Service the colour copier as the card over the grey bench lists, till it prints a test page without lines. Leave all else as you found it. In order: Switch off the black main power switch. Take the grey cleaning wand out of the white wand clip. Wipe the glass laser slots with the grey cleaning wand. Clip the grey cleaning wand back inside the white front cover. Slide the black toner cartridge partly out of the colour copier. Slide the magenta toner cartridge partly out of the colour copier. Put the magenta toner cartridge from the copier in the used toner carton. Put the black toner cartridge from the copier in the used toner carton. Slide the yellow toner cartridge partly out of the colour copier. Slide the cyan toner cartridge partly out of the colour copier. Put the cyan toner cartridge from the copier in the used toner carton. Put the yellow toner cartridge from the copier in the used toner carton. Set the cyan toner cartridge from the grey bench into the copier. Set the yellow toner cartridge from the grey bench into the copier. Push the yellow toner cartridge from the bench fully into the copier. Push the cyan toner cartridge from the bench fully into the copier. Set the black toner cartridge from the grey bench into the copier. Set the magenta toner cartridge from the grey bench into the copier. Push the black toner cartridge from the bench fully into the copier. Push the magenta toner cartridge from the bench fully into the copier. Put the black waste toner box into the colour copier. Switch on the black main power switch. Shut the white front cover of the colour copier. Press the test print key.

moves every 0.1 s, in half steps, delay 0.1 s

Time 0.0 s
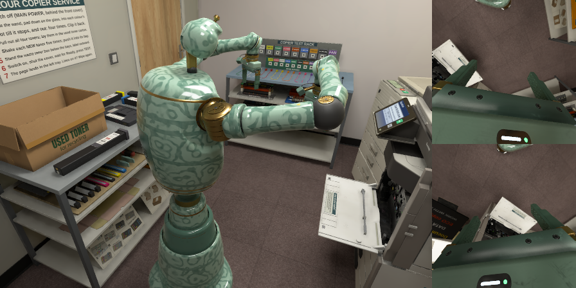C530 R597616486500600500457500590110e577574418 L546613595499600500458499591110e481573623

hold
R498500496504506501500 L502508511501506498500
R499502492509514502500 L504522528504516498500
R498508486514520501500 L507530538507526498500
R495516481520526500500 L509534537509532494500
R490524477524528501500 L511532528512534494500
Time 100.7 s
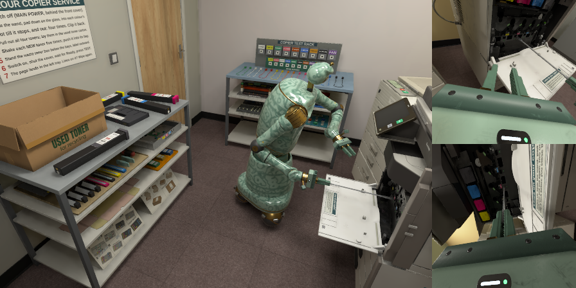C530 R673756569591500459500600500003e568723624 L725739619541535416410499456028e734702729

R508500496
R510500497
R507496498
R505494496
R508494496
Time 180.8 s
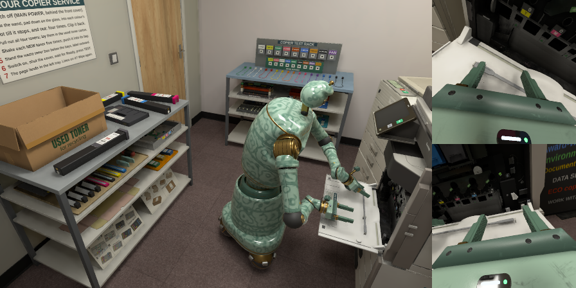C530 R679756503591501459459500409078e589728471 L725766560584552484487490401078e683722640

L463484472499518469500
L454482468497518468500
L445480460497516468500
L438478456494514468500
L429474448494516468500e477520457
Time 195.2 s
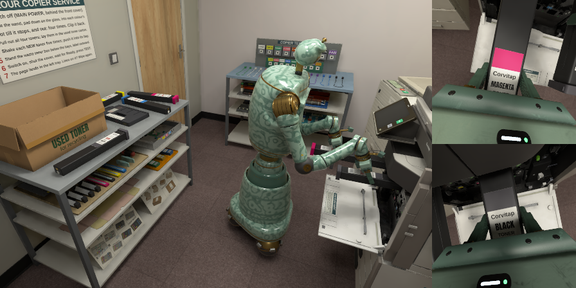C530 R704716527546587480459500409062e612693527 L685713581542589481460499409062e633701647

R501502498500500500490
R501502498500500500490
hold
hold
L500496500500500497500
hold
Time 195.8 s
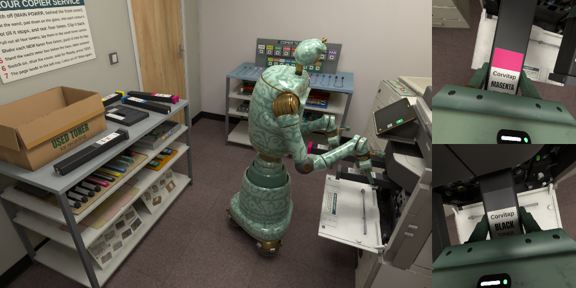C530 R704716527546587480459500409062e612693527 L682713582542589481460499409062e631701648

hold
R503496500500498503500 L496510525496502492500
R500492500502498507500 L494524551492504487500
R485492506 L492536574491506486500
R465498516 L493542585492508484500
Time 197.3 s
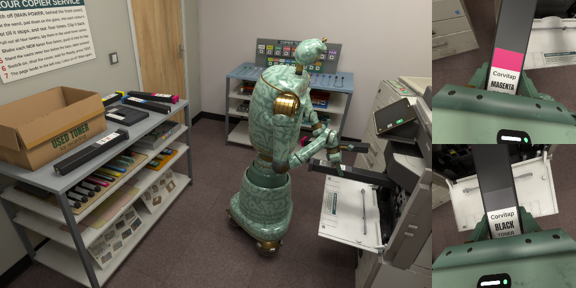C530 R669714542543588481459500409062e586701538 L691729641552574458434504425062e657655726

R474490511 L544452581508512499500
R489492504 L545442579509512502500
L543438573509510502500
L542432570507508500500
L539428567506506502500
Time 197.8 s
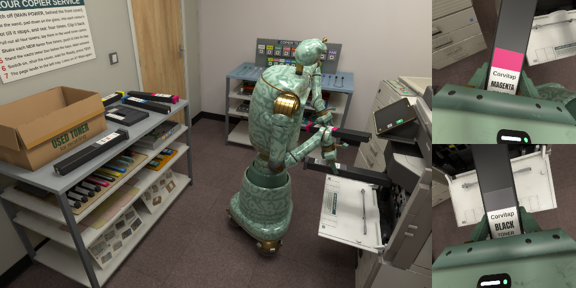C530 R664714544542589481459500409062e580701540 L702715663545578458425508434062e671615726

L536424568506504502500
R497494500498500496500 L533420565506504502500
L533418563504502501500
L531416561504500501500
L528416559502500501500
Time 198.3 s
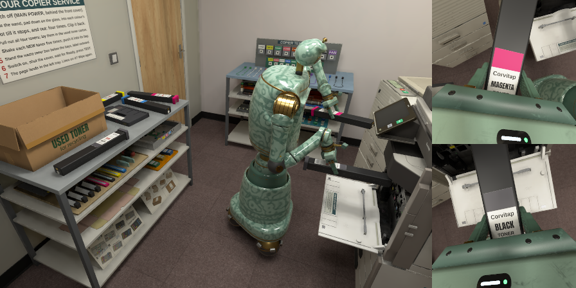C530 R664714544543588481459500409062e580701539 L712694680540583461422509438062e659589724

L526414555500500503500e425492513
L526412552500498503500e447484500
L525410549e457486497
L525408549500498500500e465488496
L522406550500498503500e475488493
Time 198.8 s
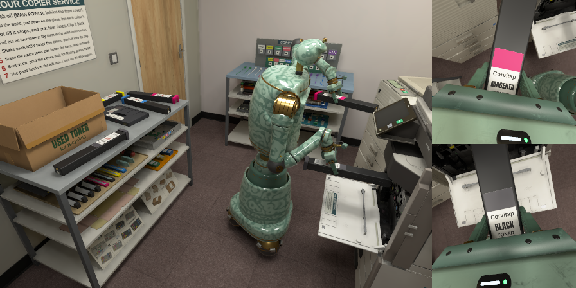C530 R664714544543588481459500409062e580701539 L719671696537585463422507438062e640584726

L520406550499496504500
R500496500 L520406550499496502500
L520404550499496502500
L517406548498494503500
L515406546496494502500
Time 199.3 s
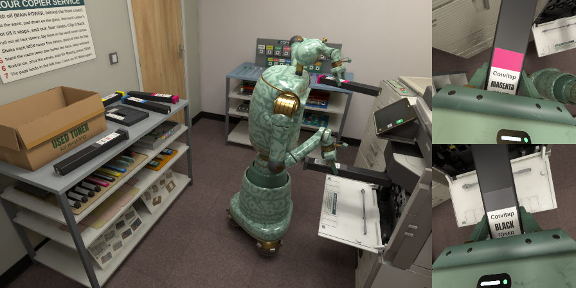C530 R664714544543588481459500409062e580701540 L724646710533588466424503435062e635580724

L515406546496494502500
L513408545498494503500
L511428536
L507450523498498499500
L503472512498498499500
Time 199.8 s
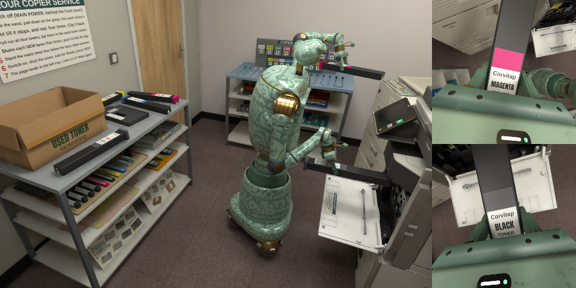C530 R664714544543588481459500409062e580701540 L728625722531588466427500432062e640575720

hold
hold
hold
hold
B497498505
B491494513
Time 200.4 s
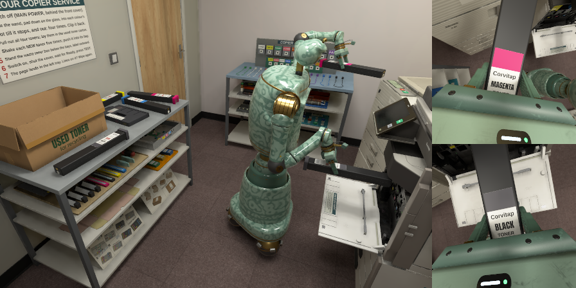C530 R664714544543588481459500409062e580701540 L728623723532588466427500431062e641575720

B485490522
B479485532
B473481540
L496494499498500499500 B468478547
B463474555
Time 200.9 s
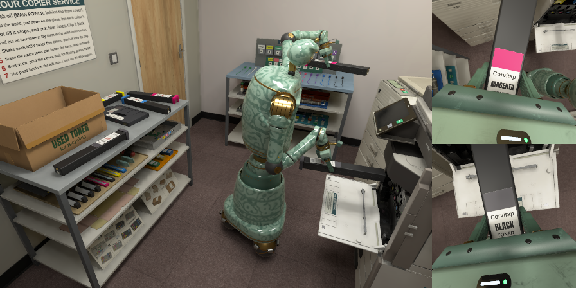C530 R659714551545588486470500405062e576701537 L702623735535589470435499424062e620575722

B460470561
B456467566
B453465571
B451464575
B450463577
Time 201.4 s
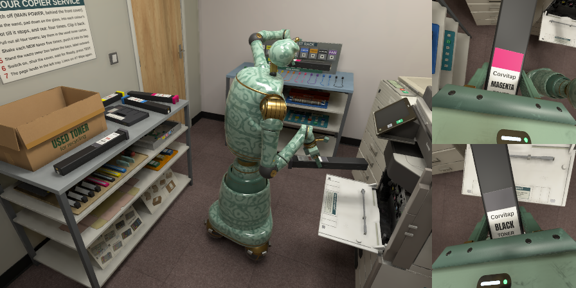C530 R643714562547588497495500400062e567701529 L640623752542588479456499410062e566575719

B450462577
B450461577
B450462576
B451464574
B454466570
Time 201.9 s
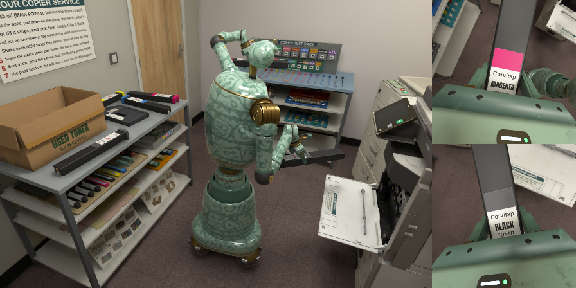C530 R623714570546588511524500403062e560701516 L564623750546588492484499401062e503575697

B457468566
B461471560
B465474554
B469478547
B473482539
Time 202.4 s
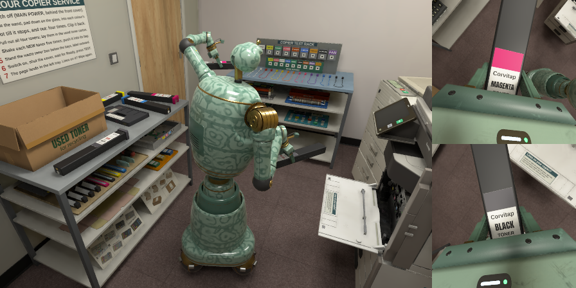C530 R605714572542588521546500411062e557701504 L506623734547588503508499400062e458575667

B479486530
B485490522
B492495512
B497499505
B496502506
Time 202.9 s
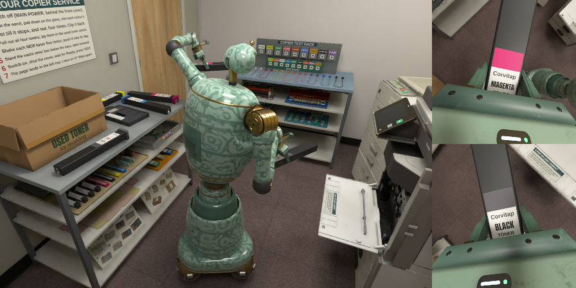C530 R599714571540588525553500415062e556701499 L486623724546588507516499401062e440575650

B491504512
B484506521
B478508529
B473510536
B468512542
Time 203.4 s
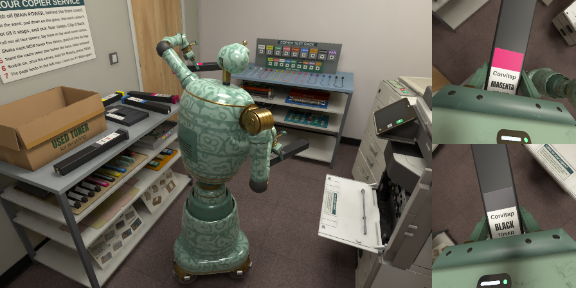C530 R588714577538588528559500420062e552701501 L465623721545589510524499403062e428575645

B464514548
B460515554
B456516559
B453516562
B450517566
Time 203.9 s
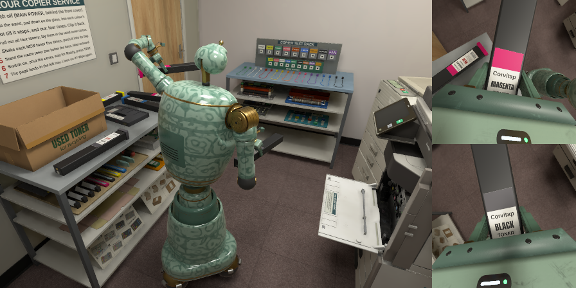C530 R558714588531588535574500433062e538701506 L408623705542589519543499410062e389575624

B448518569
B447519570
B446519571
B447518570
B448518568
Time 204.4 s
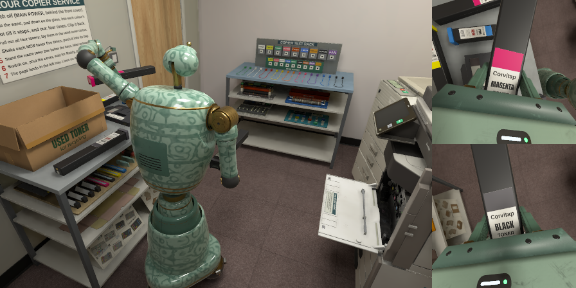C530 R515714593521588542589500455062e518701509 L340623666536588530565499424062e343575583

B449518567
B452517564
B456516560
B459515555
B462514550
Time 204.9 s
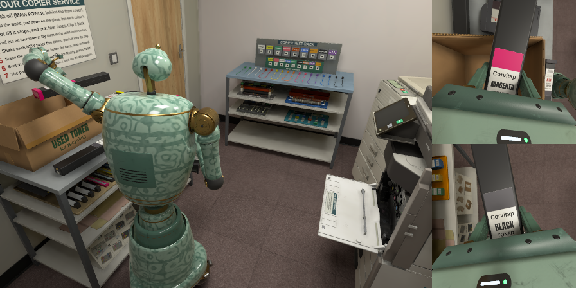C530 R476714587510588546598500478062e499701506 L288623615528588538582499442062e311575535

B466512545
B471511539
B477509531
B482507523
B488505516
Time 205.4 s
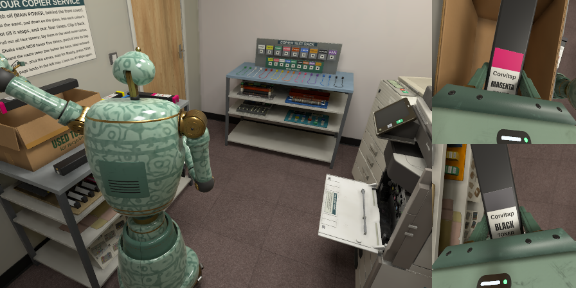C530 R454714579503588547600500493062e488701502 L264623578522588541589499455062e297575500

B494503509
hold
hold
hold
hold
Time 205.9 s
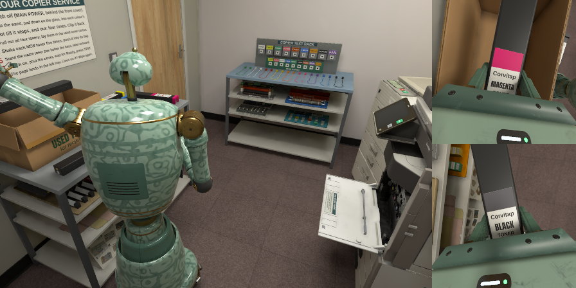C530 R450714578502588547600500495062e485701501 L261623573521589542590499457062e295575493

hold
hold
hold
R507518480506500499500 L489514514501498498500
R516540462508500499500 L475536529501496498500
R529558452510498500500 L473562535500496500500
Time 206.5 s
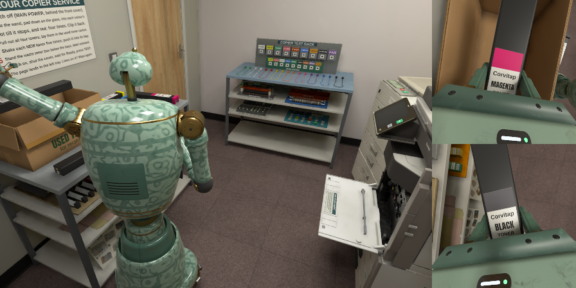C530 R451715576503588548600500495062e489701500 L260624574521588542591499457062e294576495

R542564449512496501500 L478578529502496501500
R561560453512494501500 L488590516
R579548465513492500500e614428466 L496596502
R593526483511490498500e610418481 L501598498
R602502497511490498500e605404497 L501598498
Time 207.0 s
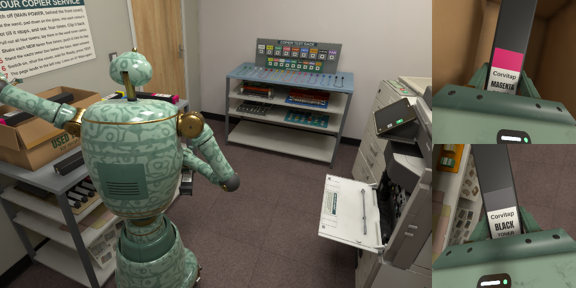C530 R464731565500581558600500500062e520687488 L255647580519589542592499460062e287586499

R604482509510490500500e600392511 L501598498
R599468512507490498500e588386519 L502596497
R596454515506492499500e578374529 L501598496
R592446517506492499500e568358539 L500594497
R586440515504490498500 L501574498
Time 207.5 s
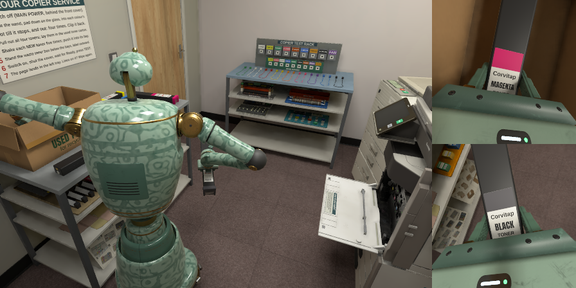C530 R491727567494578563600500510062e546656491 L255675580519589542592499460062e282598501

R584434516504490498500 L501550498
R578434514503490500500e504304601 L500528497
R576432512501490498500e483332562 L500518497500500500513
R581426509500494497500e474366508
R579424505500494497500 L500502497
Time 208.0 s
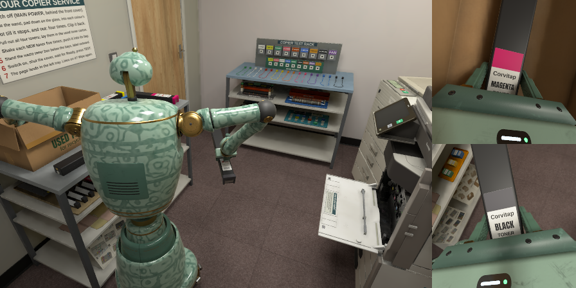C530 R512710571487577563598500520062e552609512 L255689580519589542592499460075e279604504

R578420504501494498500
R574418501501496498500 L501496498
R574416498500498497500 L501472498
R570416498501496498500 L501442498
R568414496500496500500 L500420500
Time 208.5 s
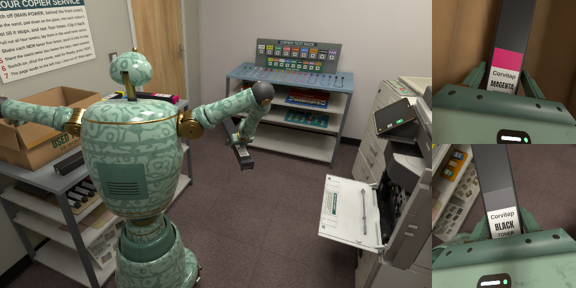C530 R532689571485580558597499526062e545587496 L255687580519589542592499460075e280603503

R565414494500496500500e484498435 L500408500
R563412493500496500500e482492451 L500402500
R560410490501496498500e482492461 L500404500
R560410488500498497500e483490472 L498404499
R558408486498498499500 L498402499
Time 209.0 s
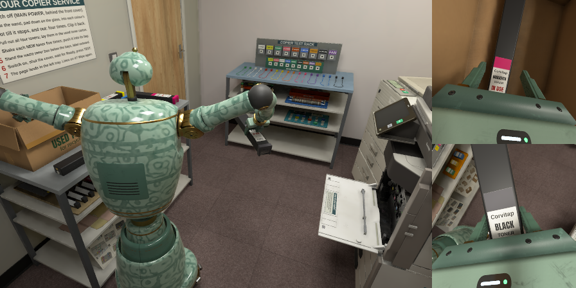C530 R550667569483583554595500531062e541585479 L255662580519589542592499460075e284592500

R555408484498496499500 L500402500
R556408482498496499500 L500404500
R556408480498498499500 L498404499
R553408477498498499500 L500408500
R551406476497498498500 L500426500
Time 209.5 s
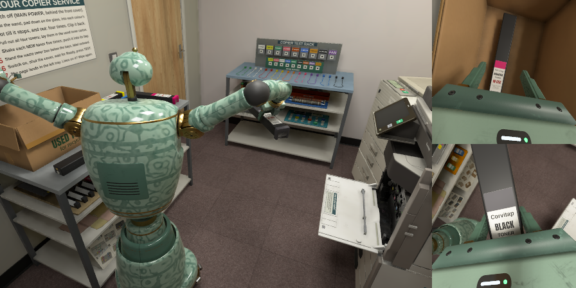C530 R565643563483586548594500534062e537580477 L255635580519589542592499460075e289582500

R550410478497498498500 L500450500
R539428482498498499500 L498476499
R527450488500500500500 L498492499
R515472494
hold
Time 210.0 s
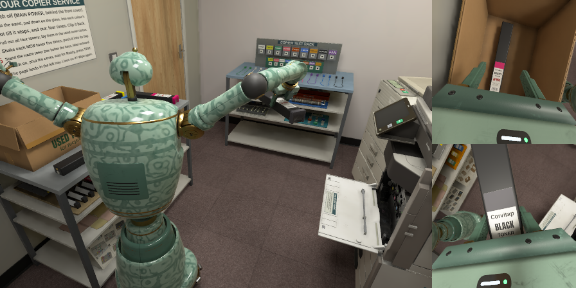C530 R576623557483589542593501536062e535575482 L255623581519589542592499460075e291578502

hold
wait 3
L498500499
L497500498
hold
hold
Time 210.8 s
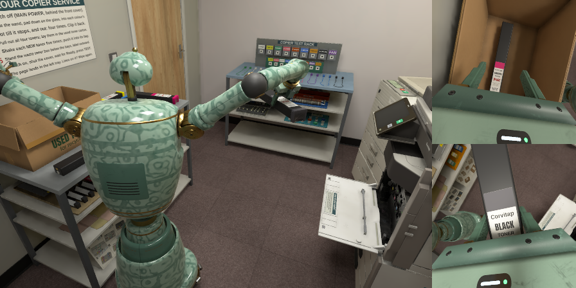C530 R577623557483589543593500536062e535575482 L255623580519589542592499460075e291578502

L498500499
hold
B500500502
B502498509
B503496519
R499496502502498501500 B505495530
B507494539
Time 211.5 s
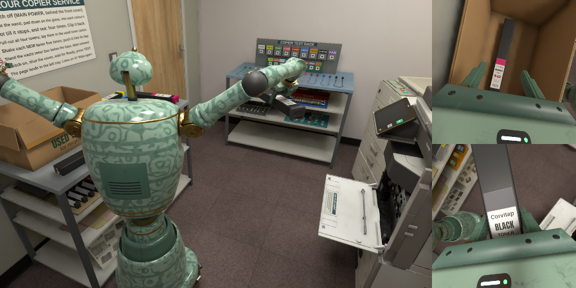C530 R575623565481589542592501540062e536575486 L252623575517589543593499464075e292578499

B508492547
B509490555
B511489563
B512488568
B513488572
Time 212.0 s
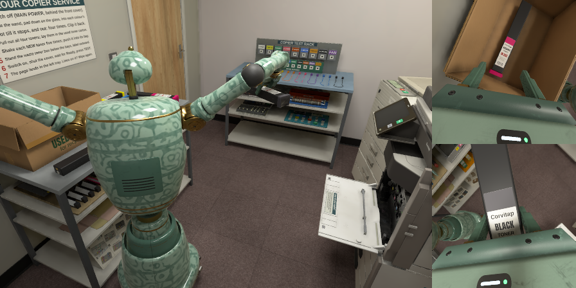C530 R560623601473589537581501558062e537575515 L242623545508589546599499484075e295578480

B513487577
B514487579
B514487580
B514487579
B513487576
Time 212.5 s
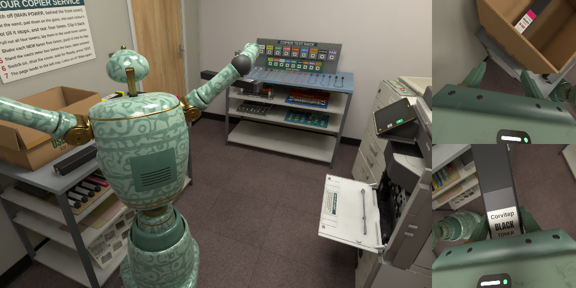C530 R525623646463589527561501580062e529575556 L237623499495589546599499513075e307578453

B513487574
B512488569
B511489564
B510490557
B509492549
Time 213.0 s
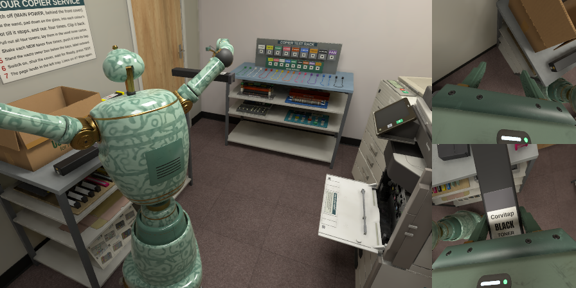C530 R484623676457589516538501593062e511575591 L245623458483589543592499539075e326578432

B507493540
B505494531
B503496522
B502498511
B501499505
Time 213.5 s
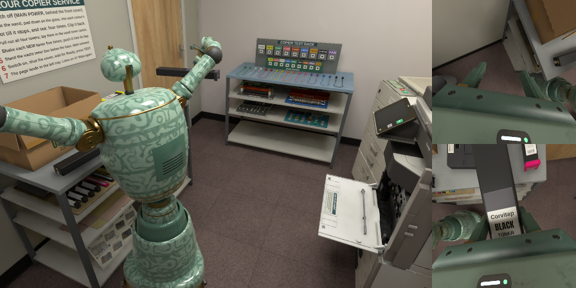C530 R462623686456589511526501597062e498575607 L253623440477589541587499550075e337578423

B499499507
R501496498 B498498514
B498496521
B497494528
B496493536
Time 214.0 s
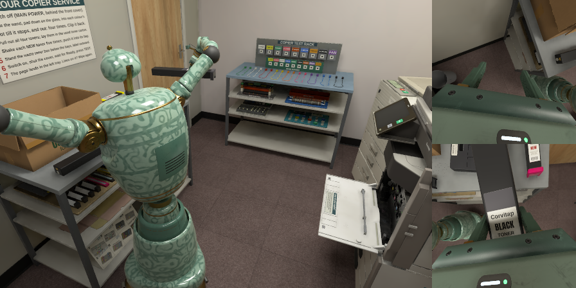C530 R455623688455589509521501598062e495575611 L258623432475589539584499555075e342578420

B496492543
B496491549
B495490554
B494488561
B494487565
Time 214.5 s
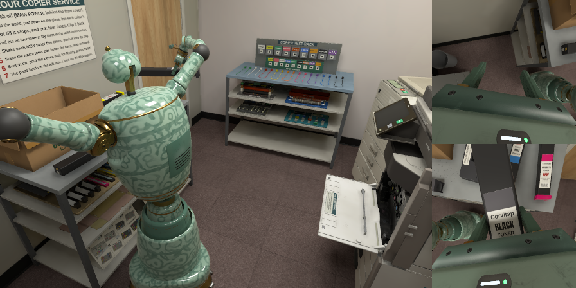C530 R427623693454589500503501600062e481575623 L280624405469589534572499569075e363578409

B493487569
B493486573
B493485577
B493485580
B493485581
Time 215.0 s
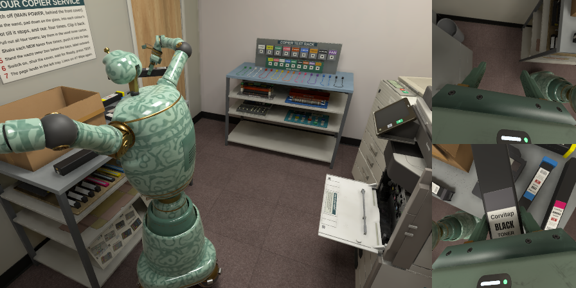C530 R384623690456589488475501597062e456575638 L322623373460589524551499586075e400578400

B493484582
B492484582
B492484582
B493484582
B493485580
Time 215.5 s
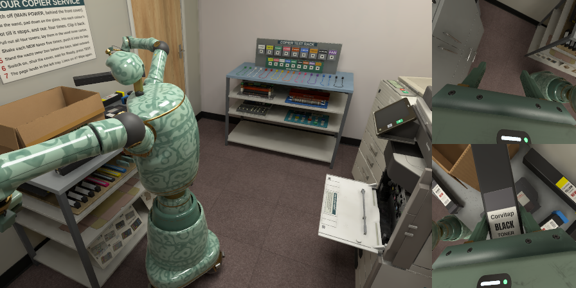C530 R339623672462589475446501584062e423575645 L379623352455589511521499598075e444578402

B493485577
B493485576
B493486572
B494487567
B494488563
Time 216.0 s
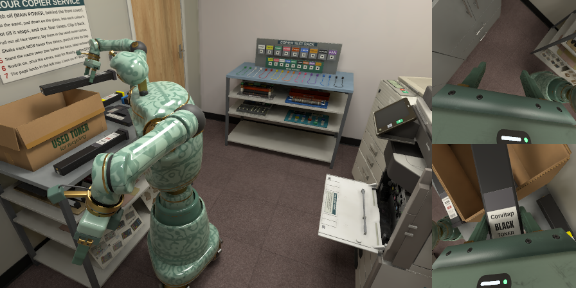C530 R304623645471589465424501565062e392575643 L433623349454589497493499600075e482578416

B495489558
B495490552
B495492546
B496493540
B497494533
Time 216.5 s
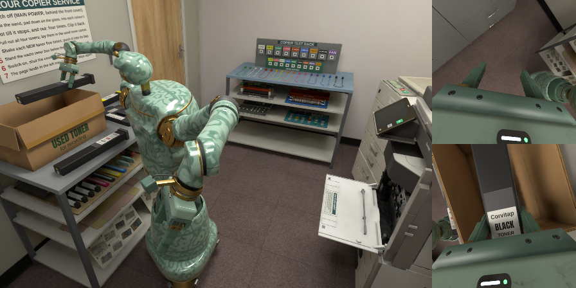C530 R284623620478589460413501549062e370575635 L472623356455589488472499596075e507578433

B497495526
L500500500 B498496519
B499498511
hold
hold
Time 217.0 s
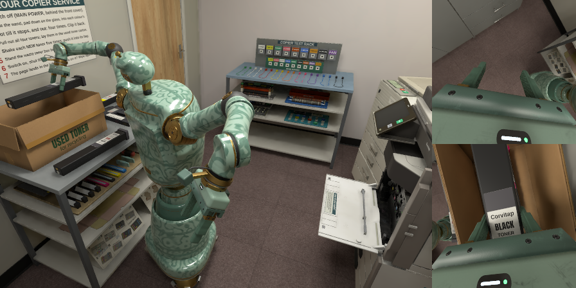C530 R279623609481589458409501542062e362575631 L485623361456589485465499594075e516578441

hold
hold
R508504476 L479516511504494505493
R513514447497498500500 L453532525509486512500
R518524426497494500500 L436546534511482518500
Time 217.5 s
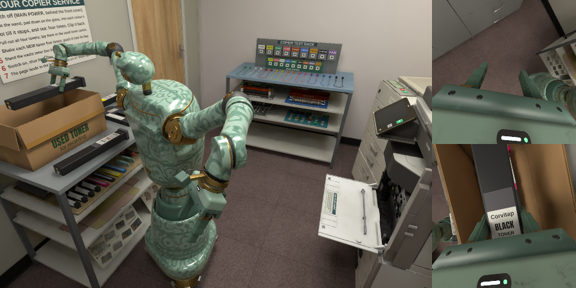C530 R280624606481589458409501542062e362575631 L481626362454588485462496593068e517578442

R520534420 L426554542511480521500
R518554433496496502500 L423554545510480523500
R513574452496496502500 L421556548509482524500
R508586476497496500500 L421556551509484524500
R503594492 L424558550509486524500
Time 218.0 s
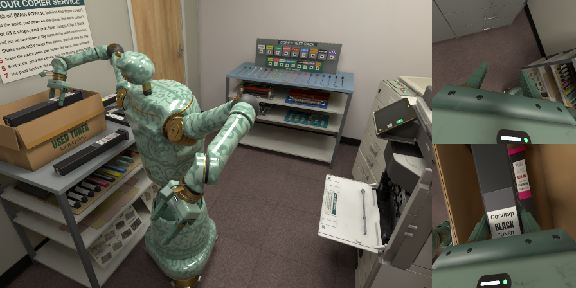C530 R284640589482589457408501539062e362576632 L460641374440579484449479583068e524582447

R503596500 L427558550506488525500
R504594501 L428556548506488525500
R504592501 L428556548505488524500
R502594501 L427556550505490524500
R502594501 L428556551505490524500
